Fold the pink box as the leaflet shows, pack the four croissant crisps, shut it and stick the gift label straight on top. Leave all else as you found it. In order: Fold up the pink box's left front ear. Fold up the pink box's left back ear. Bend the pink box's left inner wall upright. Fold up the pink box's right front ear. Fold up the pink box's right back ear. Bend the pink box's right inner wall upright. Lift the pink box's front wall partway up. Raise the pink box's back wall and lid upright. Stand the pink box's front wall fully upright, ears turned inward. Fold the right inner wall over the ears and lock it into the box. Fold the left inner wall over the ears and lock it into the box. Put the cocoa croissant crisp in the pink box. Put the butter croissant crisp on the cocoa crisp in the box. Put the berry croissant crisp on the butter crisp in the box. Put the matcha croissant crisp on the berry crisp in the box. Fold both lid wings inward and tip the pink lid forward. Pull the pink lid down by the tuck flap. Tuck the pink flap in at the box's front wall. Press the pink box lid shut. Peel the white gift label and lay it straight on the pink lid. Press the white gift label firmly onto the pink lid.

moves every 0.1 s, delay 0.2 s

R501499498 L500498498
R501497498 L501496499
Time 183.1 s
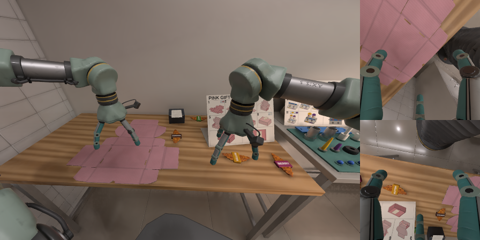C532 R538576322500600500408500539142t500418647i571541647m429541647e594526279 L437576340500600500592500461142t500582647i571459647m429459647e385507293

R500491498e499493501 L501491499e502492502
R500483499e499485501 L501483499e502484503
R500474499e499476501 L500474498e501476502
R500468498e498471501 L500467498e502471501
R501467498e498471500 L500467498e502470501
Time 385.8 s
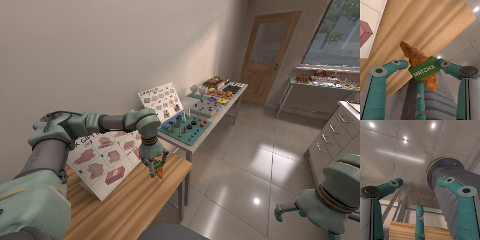C532 R586616282500600500421500439080t500452646i542524646m458524646e635554231 L467613333499600499580501559064t500547646i532483646m467483646e401556328

hold
hold
hold
L499499499500500499500
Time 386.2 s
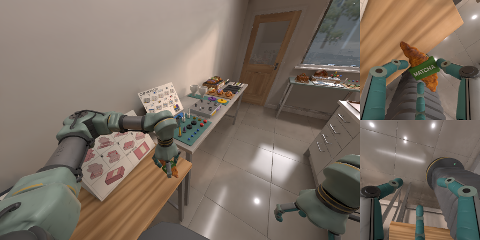C532 R586616282500600500421500439080t500452646i542524646m458524646e634554230 L482616334499600500573501568064t500546646i532483646m467483646e411559333

hold
hold
B500500503
L499498499 B498500510
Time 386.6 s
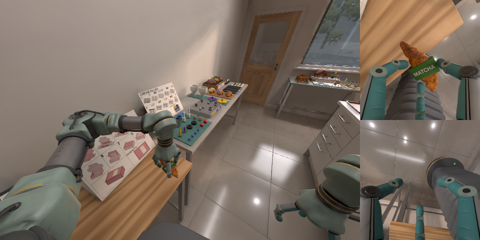C532 R586616282500600500421500439080t500452646i542524646m458524646e635554231 L482616334500600500573500568064t500546646i532483646m467483646e411559333

B496500522
B493501534
B491501546
B489501555
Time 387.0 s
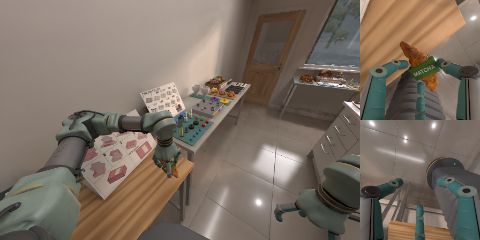C532 R586616281500600500421499439080t500452646i542524646m458524646e634554230 L482616334500600500573500568064t500546646i532483646m467483646e411559332

B488500564
B486500572
Lt500495500m502502500 B485500578
B484501582
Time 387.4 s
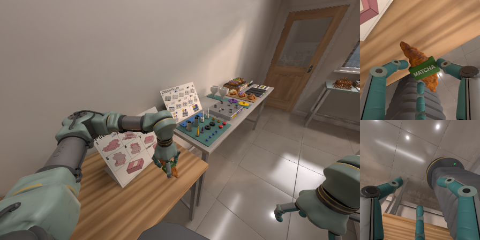C532 R586616281500600500421500439080t500452646i542524646m458524646e635554230 L482616334500600500573500568064t500546646i532483646m467483646e411559333

B484501584
B484501585
B484500583
B485500580
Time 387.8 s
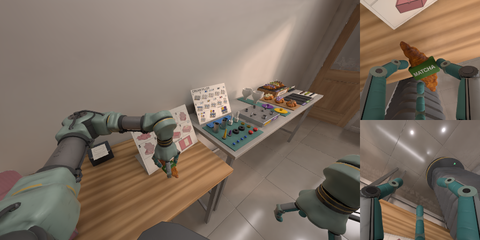C532 R586616282500600500421500439080t500452646i542524646m458524646e635554231 L482616334500600500573500568064t500546646i532483646m467482646e411559333

B486500575
B487501568
B488501560
B490501550
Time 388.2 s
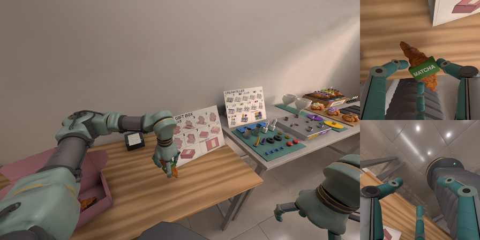C532 R586616282500600500421500439080t500452646i542524646m458524646e635554231 L482616334500600500573500568064t500546646i532483646m467482646e411559333

B493500540
B495500528
B497500516
B499501508
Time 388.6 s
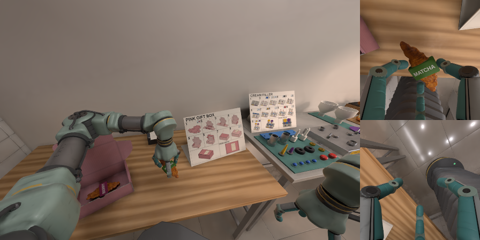C532 R587615282500600500421500439080t500452646i542524646m458524646e635554231 L482616334501600500573500568064t500546646i532483646m467482646e412559333

B501502509
B502504519
B502506531
B502508542
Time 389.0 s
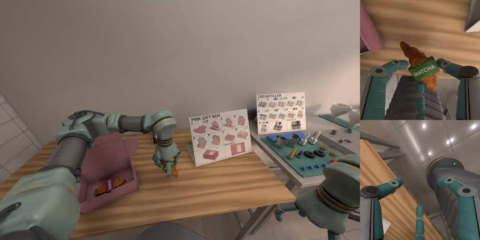C532 R586616282500600500421500439080t500452646i542524646m458524646e634554232 L482616334500600500573500568064t500546646i532483646m467482646e411559333

B503510551
B503512561
B504514569
B504515575
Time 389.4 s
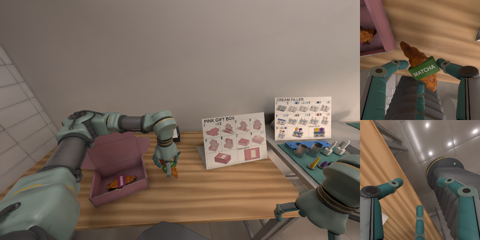C532 R586616282500600500421500439080t500452646i542524646m458524646e634554231 L482616334500600500573500568064t500546646i532483646m467482646e411559333

B505516579
B504517583
B504517586
B504517586
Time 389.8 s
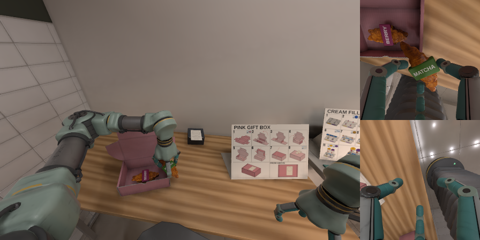C532 R586616282500600500421500439080t500452646i542524646m458524646e634554231 L482616334500600500573500568064t500546646i532483646m467482646e411559333

B505516584
B505516581
B504515577
B503515570
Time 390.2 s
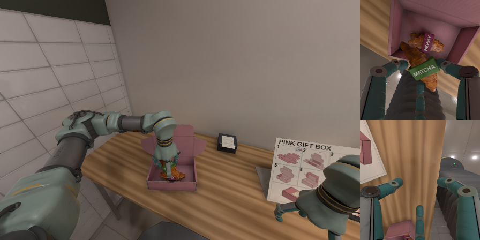C532 R586616281500600500421500439080t500452646i542524646m458524646e635554230 L482616334500600500573500568064t500546646i532483646m467482646e411559333

B503513563
B503511554
B503508545
B502507534
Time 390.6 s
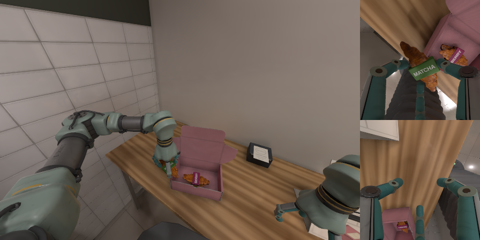C532 R586616281500600500421500439080t500452646i542524646m458524646e635554230 L482616334500600500573500568064t500546646i532483646m467482646e411559332

B502505524
B501502512
hold
hold
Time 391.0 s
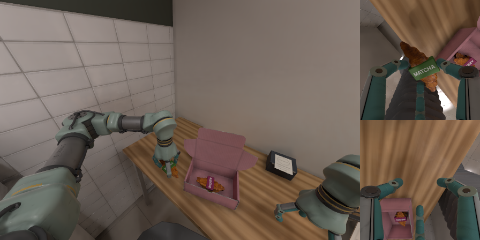C532 R586616281500600500421500439080t500452646i542524646m458524646e635554231 L482616334501600500573500568064t500546646i532483646m467482646e411559332

Li498503500m503503499
hold
hold
L519502498500495500500
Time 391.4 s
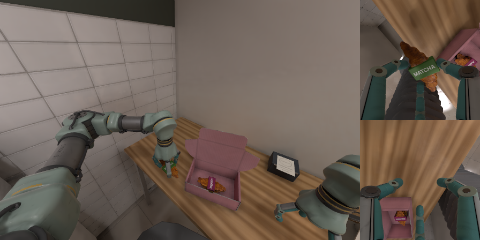C532 R586616282500600500421500439080t500452646i542524646m458524646e634554231 L482616334500600500573500568064t500546646i532483646m468482646e411559333

L540506496500490500500
L558509493500486500500
L564509493500485500500
L564509493500485500500
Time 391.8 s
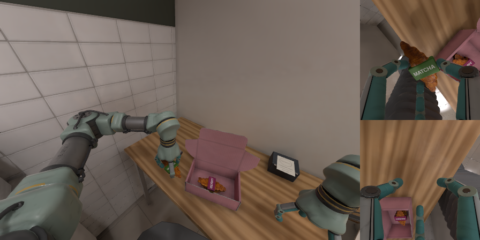C532 R587616282500600500421500439080t500452646i542524646m458524646e635554231 L485616334500600500572500570064t500546646i533482646m468482646e417560335

L563508493500485500500
L561509493501485500500
L561509493501485500500
L561509493501485499500
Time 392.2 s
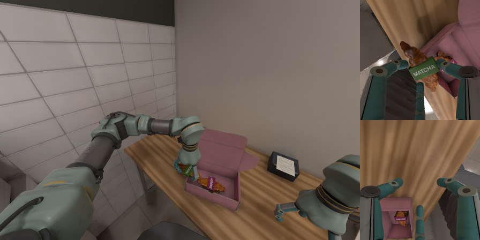C532 R586616282500600500421500439080t500452646i542524646m458524646e634554231 L508620332500600500557501582064t500546646i533482646m468482646e438564339

L558508494500486499500
L541506495500490499500
hold
L505500499
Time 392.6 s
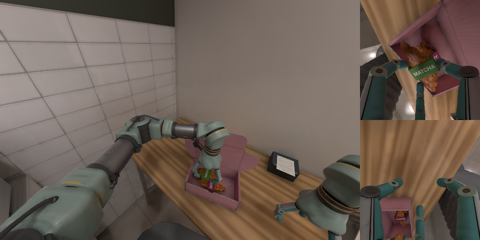C532 R586616282500600500421500439080t500452646i542524646m458524646e634554231 L529623329500600500542500591064t500546646i533482647m468482646e459567338

hold
hold
hold
hold
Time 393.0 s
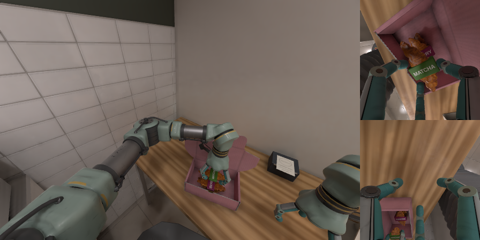C532 R586616282500600500421500439080t500452646i542524646m458524646e634554231 L534624329500600500538500593064t500546646i533482647m468482646e464568337

hold
L497498499
hold
hold
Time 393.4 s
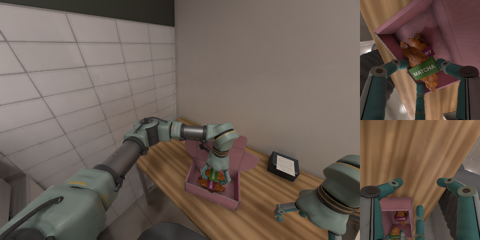C532 R586616282500600500421500439080t500452646i542524646m458524646e634554231 L534624329500600500538500593064t500546646i533482647m468482646e464568337

L498499499
hold
hold
L501511503500496500500t500494499i497503499m501503499
L503522506500493500500
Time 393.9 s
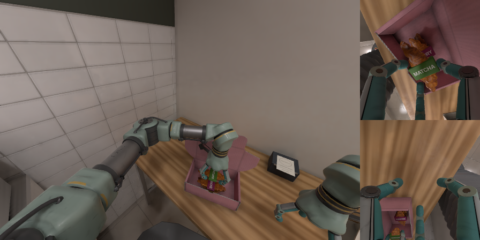C532 R586616282500600500421500439080t500452646i542524646m458524646e634554231 L534624329500600500538500593064t500546646i533482647m468482646e464568337

L503534506500493500500
L502536504
L500530501
L499522499
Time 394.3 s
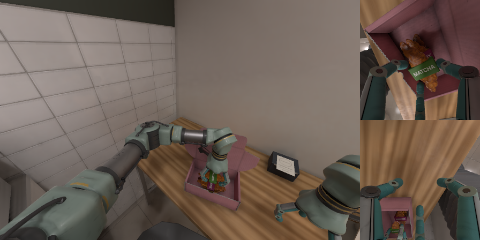C532 R586616282500600500421500439080t500452646i542524646m458524646e634554231 L535632331500600500532500595064t500546646i532482646m467482645e465572337

L499516499
L498513499t500496500i498503500m502502500
Lt500499500i499501500m501501500
L499504499t500501500i501500500m499500500
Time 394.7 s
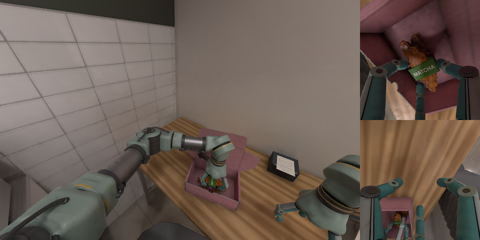C532 R586616282500600500421500439080t500452646i542524646m458524646e634554231 L535640331500600500531500595064t500546646i532482646m467482645e465578335

Lt500502500i502499500m498499500
Lt500503500i503498500m497498500
Lt500504500i504498500m496498500
hold
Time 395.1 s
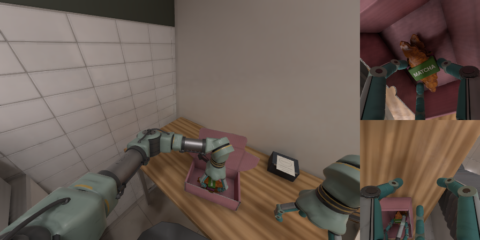C532 R586616282500600500421500439080t500452646i542524646m458524646e634554231 L535642331500600500531500595067t500548646i533481647m466481646e465580335

Lt500501500i506496500m495497500
Lt500497500i506496500m495497501
Lm496497501
R499498501500499500500t500504500i496498500m504498500 L498496500
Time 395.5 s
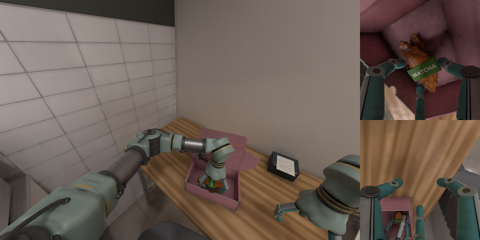C532 R586616282500600500421500439080t500452646i542524646m458524646e634554231 L535642331500600500531500595075t500551646i537479647m463480646e465580335

R499494509501492500500t500512500i489494500m511494500 L498484500e501495501
R498490518503484501500t500512500 L498469499
R498486525504478501500t500512500i490494500m510494500 L498458497
R498485527505476502500t500512500i490494500m510494500 L496453495t500496500i496502500m504502500
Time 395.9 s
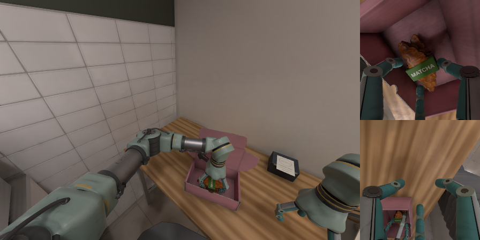C532 R586615283500600500423500436067t500459647i536521646m464521646e634554231 L535640331500600500531500595080t500548646i541476647m459477647e465579335

R499485528505476501500t500508500i493496500m507496500 L495445497500501500500t500488500i490506500m511506500
R499485528505476501500t500503499i495497499m505498499 L493438501500503499500t500488500i490506500
R499485528505476501500t500502500i498499500m502499500 L493432505500505499500t500488500i490506500m511506500
R499484528504476501500i498499500 L492430507500506498500t500488500i490506500m511506500
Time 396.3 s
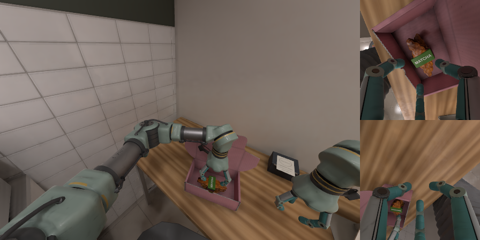C532 R586611291497600504441502420044t500471647i527515647m474515646e633551235 L535627330500600500531500595072t500544647i538478647m462479647e464571337

R498485528504475502500t500505499i495497499m505497499 L492429507500507499500t500492500m506503500
R498485528504475501500t500500501i499500500m500500501 L492429507500506499500t500496499i495503498m505503498
R499485528505475502500t500503499i496498499m504497499 L492429507501506499500t500497500i498501500m503502500e495453496
R499485528505476501500t500500501i500500501m500500501 L491431507501506498500i498501499m503502499
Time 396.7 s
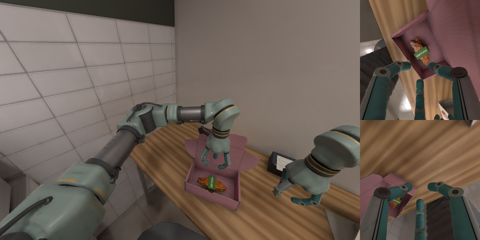C532 R586606302493599508469506405036t500474646i523513646m477513646e631548239 L532601332502600500538499592042t500529647i526485647m475486647e462554338

R499485528505476502500t500503499i497498499m504498499 L489438509501508498500t500495499i494503499m506503499
R498485528505476501500t500499501i501501501m499501501 L487448512500511497500t500500501i500500501m500500501
R499485529505476501500t500499500m499500500 L482466518500515496500t500497499i497502499m504502499
R498485529505475501500i501501501 L477483524501519495500t500501501i501500501m498499501
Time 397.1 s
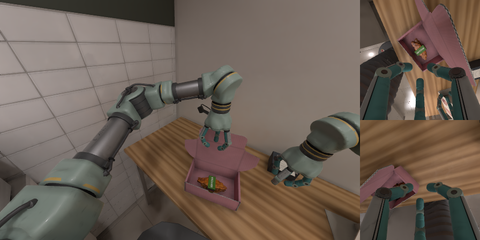C532 R586602311489599510493510401034t500475646i521512646m478512646e629546244 L530581335504600501544497590036t500526646i523487646m479488646e459538337

R499485529504475501500 L473495528502522495500
R498485528504475501500 L472499529502523495500
R499485528505476502500 L473499529502524495500
R499485528505476502500 L473499528501523494500
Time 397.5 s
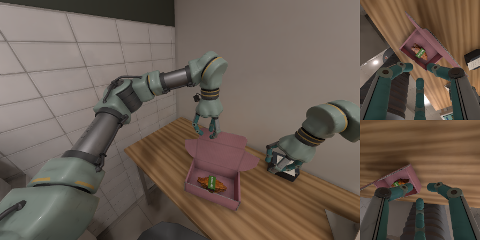C532 R586597321484598512521515404035t500474646i522513647m478512646e625543250 L524573342509600501561494579034t500525647i522487646m479488646e451533336

R500485528505476502500 L473499528501523494500
R499486526505477501500 L473499528501523494500
R499490518504483501500 L474499529502524494500
R499494509502491500500 L474501528502523494500
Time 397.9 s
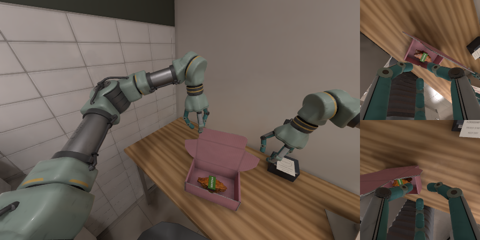C532 R586593330479597512547520414035t500474646i522513647m478512646e621541257 L516573352515599499579489560035t500526647i523487646m478487646e441534336

L475512527502522495500
L477526525502521495500
L479543523502520496500
L481551521501517496500
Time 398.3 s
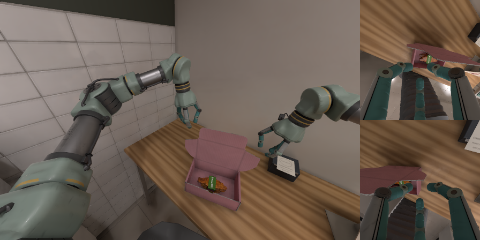C532 R586590335477597511559523423035t500474646i522513647m478512646e618540260 L507575363521598495592481533035t500526647i523487646m478487646e433535336

L486540514501512497500
L492521507
hold
L500499498
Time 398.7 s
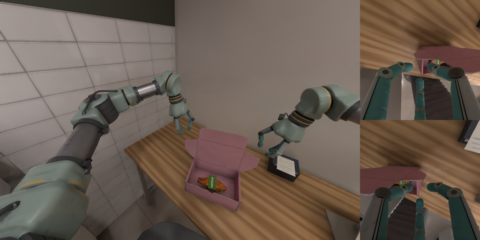C532 R586590335477597511559523423035t500474646i522513647m478512646e618540260 L501590370524597492596477516035t500526647i523487646m478487646e428545337

hold
hold
hold
hold
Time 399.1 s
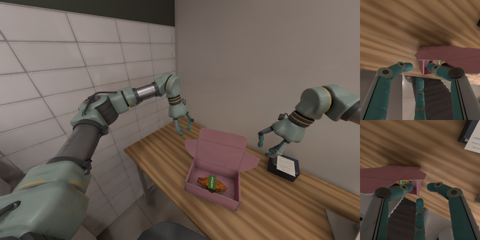C532 R586590335477597511559523423035t500474646i522513647m478512646e618540260 L501590370525597492596477515035t500526647i523487646m478487646e427546337

R499499499
R499499499
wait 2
R496510500499501500500 L504509497499498501500
R493522502499503500500 L509520496499497501500
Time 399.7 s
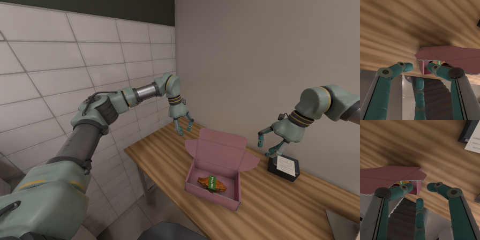C532 R586590335477597511559523423035t500474646i522513647m478512646e618540260 L501590370525597492596477515035t500526647i523487646m478487646e427546337

R491532503 L511531495
R491535504 L511534495
R491535503 L509534496
R491533502500500500500 L508532495
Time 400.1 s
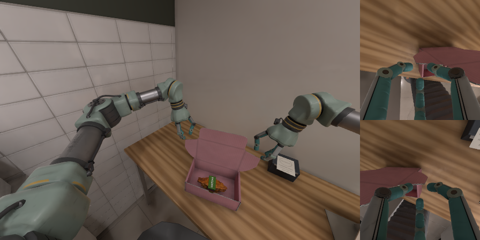C532 R584598337477597511557522421035t500474646i522513647m478512646e618543262 L503597369524597492596478517035t500526647i523487646m478487646e429549337

R494523500e496514508 L505523496e507519502
hold
R499502499
Rt500504500i496498500m503499500 L500499498t500495500i497502500m503502500
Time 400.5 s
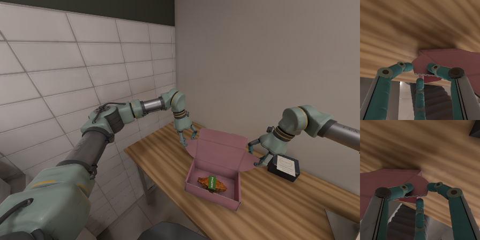C532 R582608337477597510557522421035t500474646i522513647m478512646e617550264 L506607368524597491596478517035t500526647i523487646m478487646e430556338

Ri496497500m504498500 Lt500494500i496502500m504502500
Rt500504500i496497500 Lt500494500i496502500m504502500
Rt500504500i495497500m504498500 Lt500494500i496502500m504502500
Rt500504500i495497500m504498500 Lt500494500i496502500m504503500
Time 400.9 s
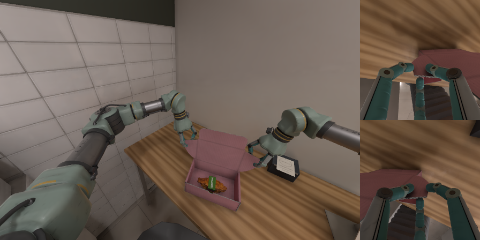C532 R582609338477597510557522421029t500477646i519511647m480511646e617550264 L506608368524597492596478517028t500521647i520489646m481489647e430558338

Rt500504500i495497500m504498500 Lt500494499i496502500m504503500
Rt500504500i495497499m504498500 Lt500494499i496502500m504503500
Rt500504500i495497499m504498500 Lt500494500i496502500m505502500
Rt500504500i495497500m504498500 Lt500495500i496502500m505502500
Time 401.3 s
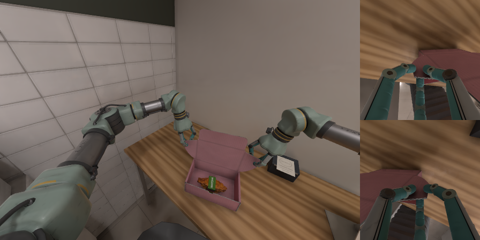C532 R582609338477597510557522421019t500482646i514508647m484509646e617550264 L506609368524597492596478517017t500515647i516491647m485492647e430558338

Rt500504500i496498500m504498500 Lt500495500i496502500m505502500
Rt500504500i496498500m504498500 Lt500494500i496503500m505503500
Rt500504500i495497500m504498500 Lt500499500i496503500m503502500
Rt500504500i495497500m504497500 Li495503500m500501499
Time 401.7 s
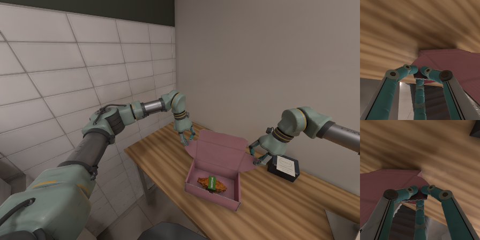C532 R582609338477597510557522421009t500487646i510505647m489507647e617550264 L506608368524597492596478517007t500510647i512493647m490494647e430558338

Rt500504500i495497499m500500499 Li495502500
Rt500501500i497499499m502499499 Lt500500499i495503500
Rt500504498i492497495m508496496 Lt500495497i496502497m507504497
Rt500508495i487494491m514492492 Lt500490495i491505493m513507494
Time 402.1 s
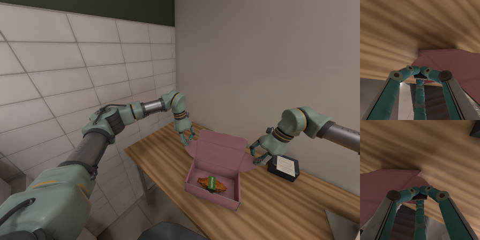C532 R582609338477597511557522421004t500490647i508503648m490506647e617550264 L506608368524597492596478517005t500510647i508496647m489494647e430557338

Rt500511494i483491489m517490490 Lt500486493i486507489m517510490
R499498498500501500500t500510494 L500498498500499500500t500489495i487506492m514508492
R498499495498507501500 L499499495499493501500t500492496i490505494m512507493
R496499492497514501500 L498499492497486502500
R494500490495519502500i484493490 L497500489495480502500
R493500489494521502500 L497500488494478502500
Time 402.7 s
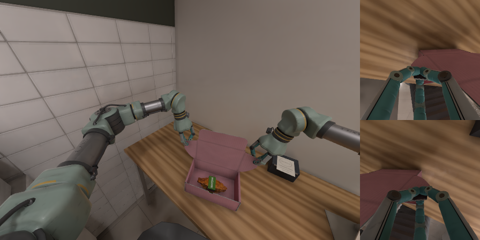C532 R582609337477597510555522420000t500492646i506502647m491505646e617550264 L506608368524597492596478519000t500507646i506497646m491494647e430558338

R493500489494522503500 L498500487493478502500t500491496i489505493m512509493
R492500489493522504500 L499500487492479502500t500490495i487506492m513510492
R491500490493522505500m514490491 L500500487492479501500t500489494i485507490m514511490
R490500491493521506500 L501501486492479500500i484507490m514512490
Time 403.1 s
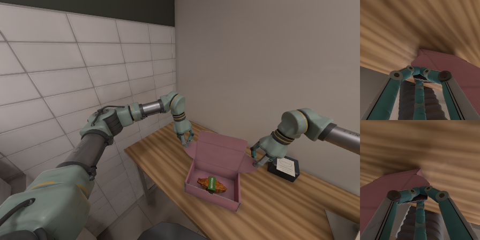C532 R580609334477597510535518408000t500492645i507502647m492506646e618551262 L505609365523597491589482542001t500507646i507497646m492493647e428559338

R489501491494521507500i483493489m514489490 L502501486492479499500i485507490m514513490
R488501492495521507500 L503501486491479498500
R488501492495521508500 L504501487491479498500
R488501493495520508500 L505501487491479497500
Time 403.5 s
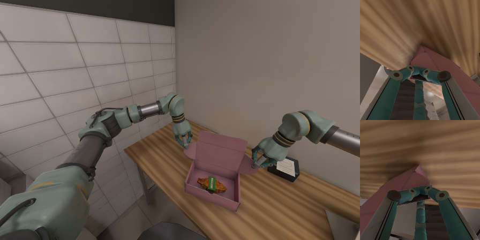C532 R578610332474596509510512401000t500492645i507501647m492506646e620553261 L505609361525596489576488564000t500506646i507497646m492493647e426561337

R489502493495520509500 L504502487491480497500
R489502493495520508500t500510495m515490490 L504502487491480497500
R489502493496521509500 L505503487491480496500m515513489
R488502494497521509500 L505503487492479495500
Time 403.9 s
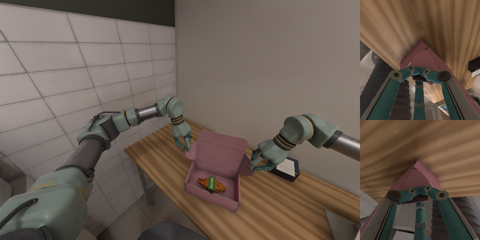C532 R575610330469594511488507401001t500492645i507501646m491506647e622556259 L505609358530595487560492580000t500506646i507497646m492493647e424565337

R488503494499521509500 L506503487493479494500m516511489
R487503494501520510500 L506504487494479493500m517512489
R487504494502520510500 L507504487494480492500
R487504494502520510500 L507504488494480491500
